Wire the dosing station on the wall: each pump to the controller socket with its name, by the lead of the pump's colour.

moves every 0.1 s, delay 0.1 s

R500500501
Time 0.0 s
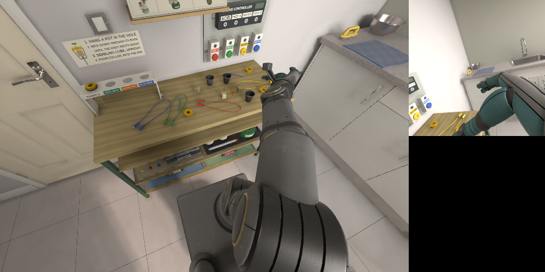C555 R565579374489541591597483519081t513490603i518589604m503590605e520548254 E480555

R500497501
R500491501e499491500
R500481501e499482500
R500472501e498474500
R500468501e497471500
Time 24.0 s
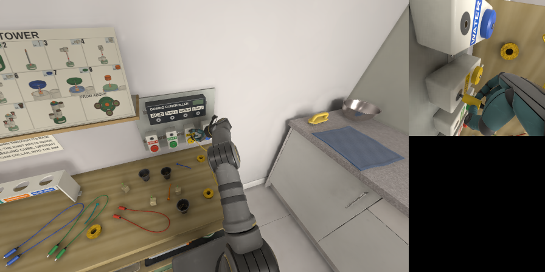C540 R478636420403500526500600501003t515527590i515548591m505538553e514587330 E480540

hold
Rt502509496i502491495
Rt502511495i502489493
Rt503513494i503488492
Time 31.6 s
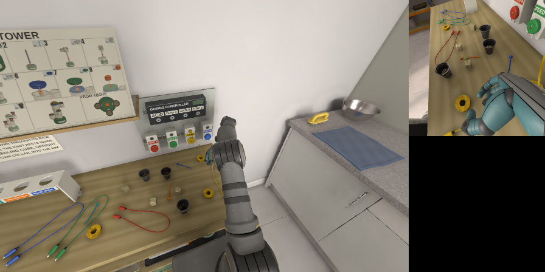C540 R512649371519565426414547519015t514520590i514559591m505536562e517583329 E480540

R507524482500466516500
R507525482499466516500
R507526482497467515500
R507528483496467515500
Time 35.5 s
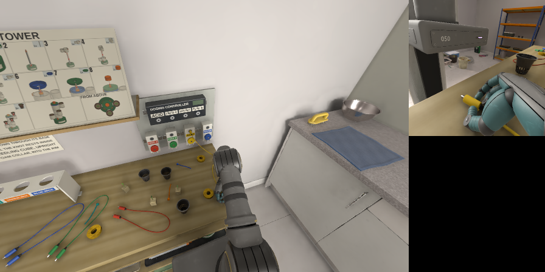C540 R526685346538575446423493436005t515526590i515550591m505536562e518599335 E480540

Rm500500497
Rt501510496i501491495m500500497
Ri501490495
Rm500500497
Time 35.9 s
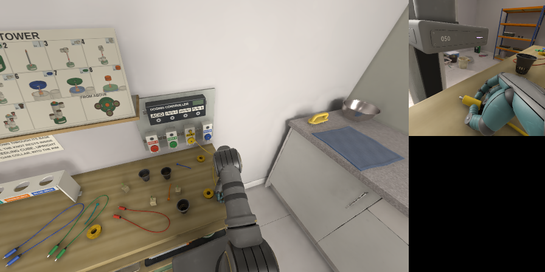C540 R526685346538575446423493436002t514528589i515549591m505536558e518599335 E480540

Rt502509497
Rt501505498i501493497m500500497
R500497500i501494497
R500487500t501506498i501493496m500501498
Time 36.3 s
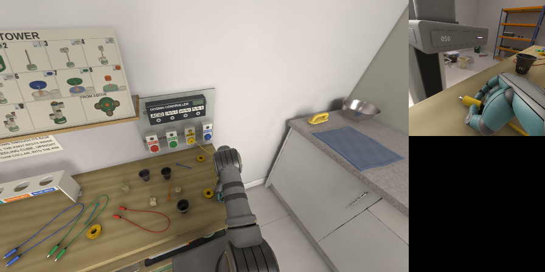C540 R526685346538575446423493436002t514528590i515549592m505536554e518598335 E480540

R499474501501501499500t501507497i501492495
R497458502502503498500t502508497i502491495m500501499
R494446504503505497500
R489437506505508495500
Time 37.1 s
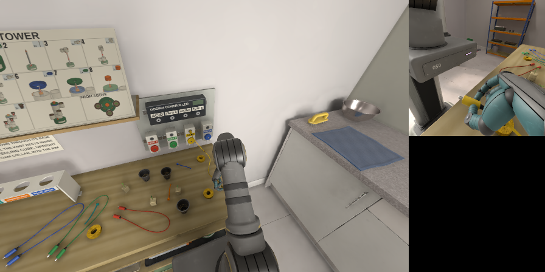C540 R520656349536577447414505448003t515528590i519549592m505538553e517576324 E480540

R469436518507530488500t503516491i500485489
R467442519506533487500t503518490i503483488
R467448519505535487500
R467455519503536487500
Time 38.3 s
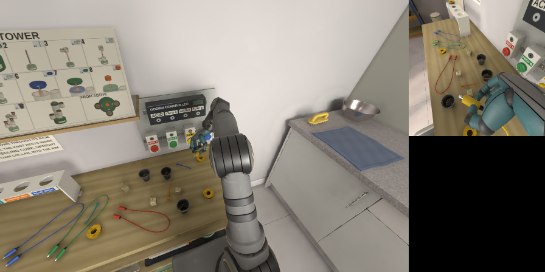C540 R490617365498572431425545549003t515528590i515549592m505538553e513561309 E480540

R474485515493537492500
R475486515493538493500
R476487514492538494500
R476489514492538495500
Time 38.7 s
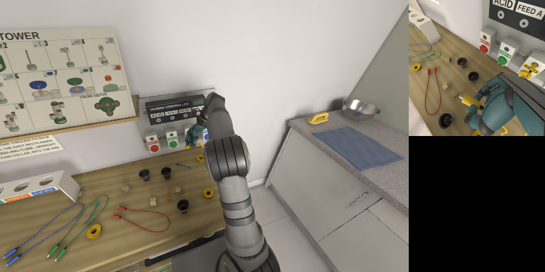C540 R482612370476568431454555570003t515528590i515549592m505538553e510560306 E480540

R476490514491538496500
R476492514490537497500
R476493514490537498500
R476494513490538499500
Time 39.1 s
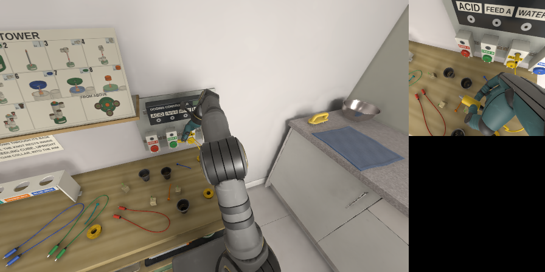C540 R473609374452563439487563576003t515528590i515549592m505538553e508560304 E480540

R477495513490538500500
R477495513490538501500
R477496514491538502500
R478497514491538503500
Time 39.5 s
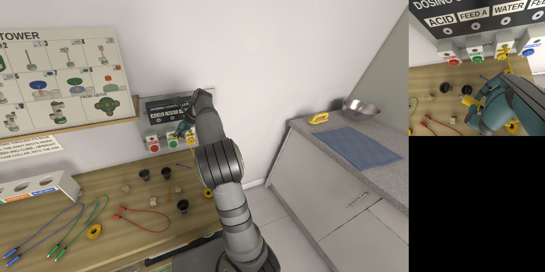C540 R465607379431558456517571568003t515528590i515549592m505538553e506559302 E480540

R478498514492538504500
R478499514492538505500
R477500515493538506500e486502492
R477502516493538507500
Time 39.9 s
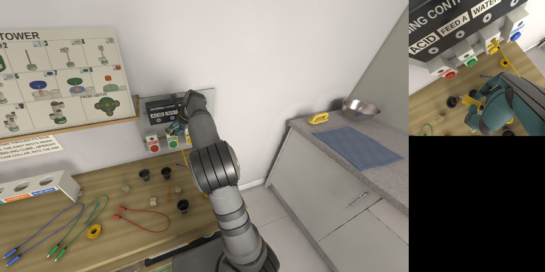C540 R457607384416552483538578550003t515528590i515549592m505538553e503559299 E480540

R477504518494537508500
R478506520495536508500
R479507521496532508500t502516491i503484489
R482509522497526506500t502514493i503486491
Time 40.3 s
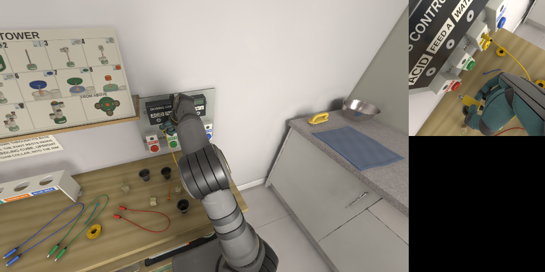C540 R450608391412545514547584528003t515528590i515549592m505538553e498561298 E480540

R485510521498519505500t502516491i503484489
R491508516t501512494i502488492
Rt501508496i502492495m500501499
Ri501491495
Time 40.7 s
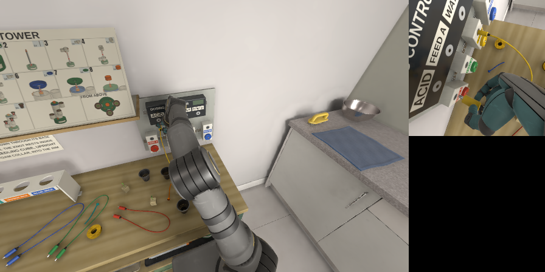C540 R445610397414541530547587516003t515528590i516549592m505538553e494565301 E480540

hold
hold
hold
hold
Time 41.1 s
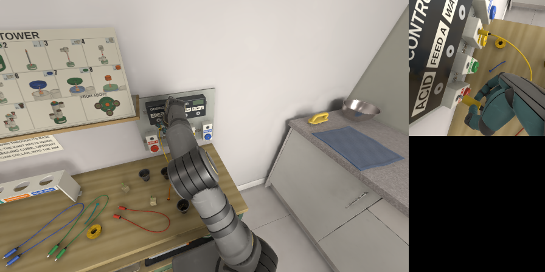C540 R445611397414541531547587516003t515528590i515549592m505539552e494565301 E480540

R501499501
R502499501
hold
hold
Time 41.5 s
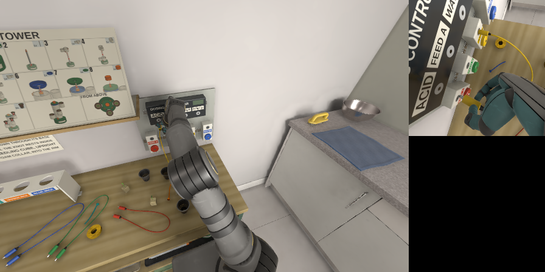C540 R445611398414541531547587516003t515528590i515549592m505539552e494565301 E480540

hold
hold
hold
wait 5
R497499509499498499500
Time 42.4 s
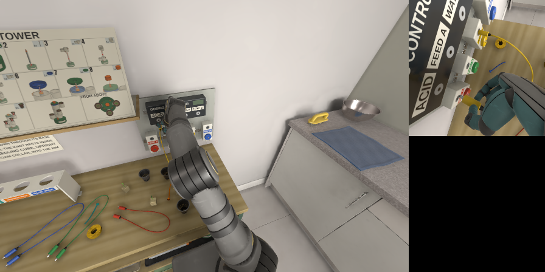C540 R445611398414541531547587516003t515528590i515549592m505539552e494565301 E480540

R494498518498496499500
R491499525497495499500
R491500525497494499500
R494500520
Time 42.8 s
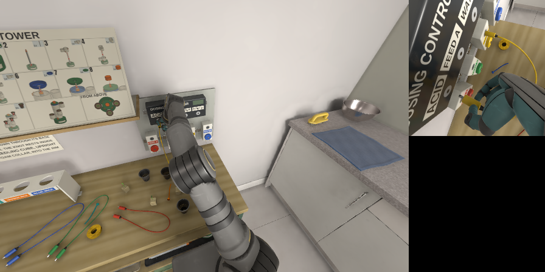C540 R443610403414543526548586516003t515528590i515549592m505539552e493572309 E480540

R496500513t502510496i502490494m500499501
R498499509
R499499506
R500499506
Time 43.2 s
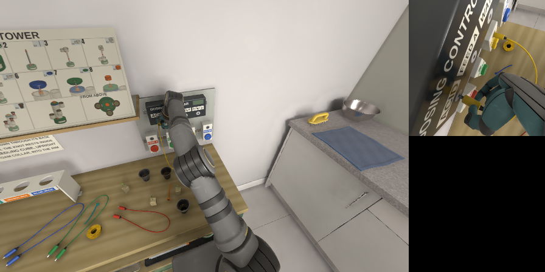C540 R442610407413543524548586517003t515528591i515549592m505538553e493577315 E480540

R500499505t501511495i502489493
Rt502513494i503487492
Rt502514493i502485490
R499499502t503516491i501484488
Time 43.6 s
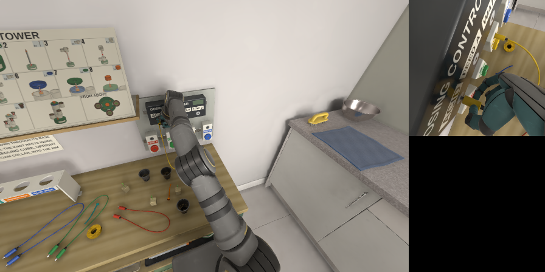C540 R442610408413543524547586516003t514528591i516549592m505538553e494578316 E480540

Rt504518490i504483487
Ri504483488
hold
hold
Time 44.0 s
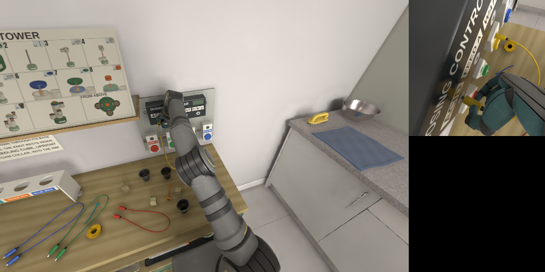C540 R441610408413543524547586517003t514528591i515549592m505538553e494578316 E480540

hold
hold
R500500504t504519489i504482487
R499500506t504520488i504481486
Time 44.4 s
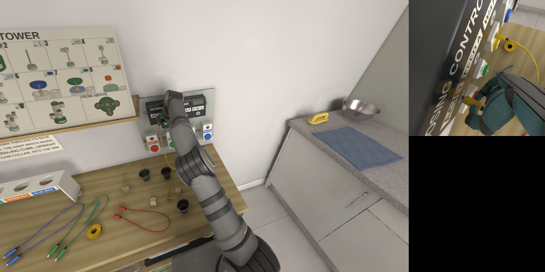C540 R441610408413543524547586517003t514528591i515549592m505538553e494578316 E480540

R498500508
R498500509
R497500509
R497500509
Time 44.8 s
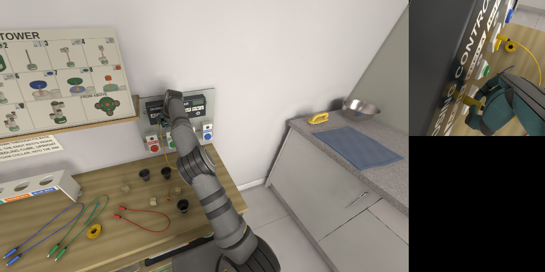C540 R441610410413543524548586516003t514528590i516549592m505538553e494581319 E480540

hold
hold
R498501505
R499501501
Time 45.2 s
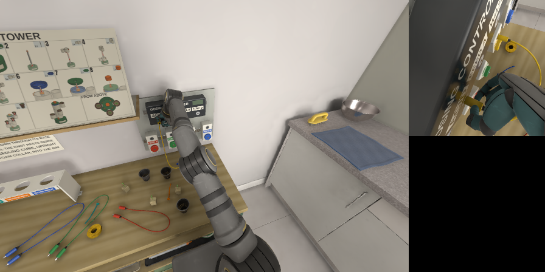C540 R441610411413543524547587516002t513528590i515549592m505538553e495583322 E480540

R500501499
R500501498
R500501498t504520488
hold
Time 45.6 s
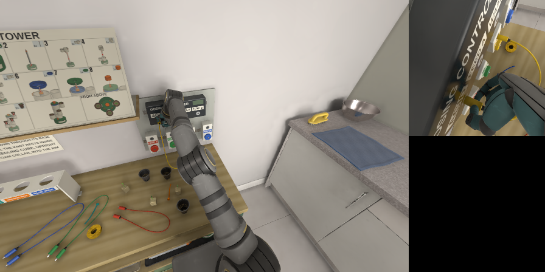C540 R441610409413543524547587516002t514528590i516549592m505538553e494580318 E480540

R501500499
Rt504518489i504482488
Rt503514492i503486491m500501499
Rt502510495i502489494
Rt501507497i501493496
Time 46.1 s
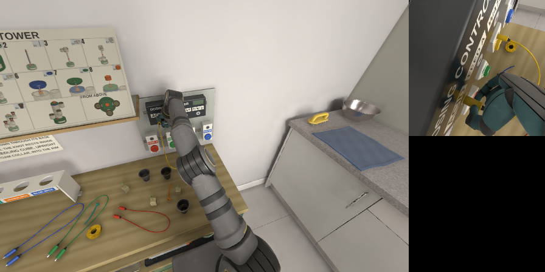C540 R441610409413543524547586517003t514528590i515549592m505538552e494579317 E480540

Rt500503499i500497499m500499500
R500499501t500499500i499500500m500499501
Ri500501500
Rt500498500i500502500
Rt500497500i500503500
R501499501t500494500i499507499m500500501
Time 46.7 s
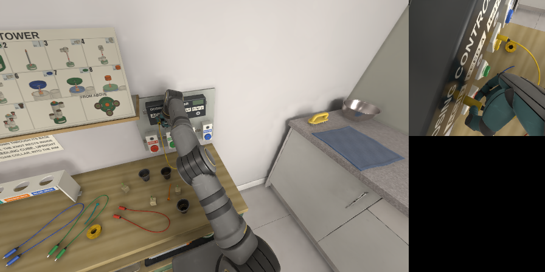C540 R441610409413543524547586517005t514526590i515551592m505537553e494580318 E480540

R507497499t500493500i499510499m500499505
R514493496t500495500i499506499m500500505
R520491490m500500505
R522490485m500500505
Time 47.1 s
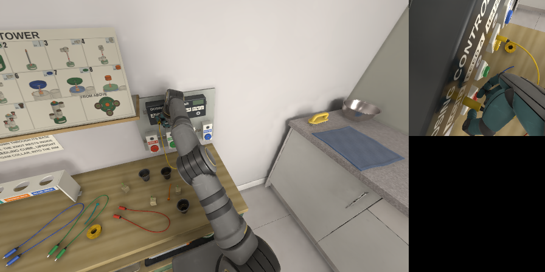C540 R443609409413543524547587517016t513520590i514559591m505537557e495577316 E480540

R521492482
R518494483m500500503
R513496488
hold
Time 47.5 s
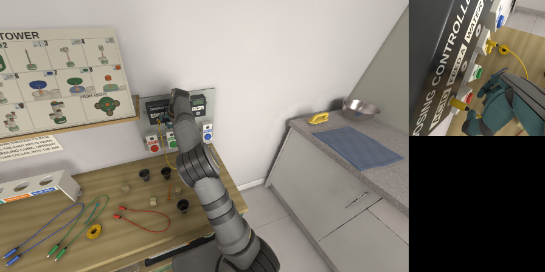C540 R449607404413543524547587517016t513519590i514559591m505537562e496569309 E480540

hold
hold
hold
R508497489
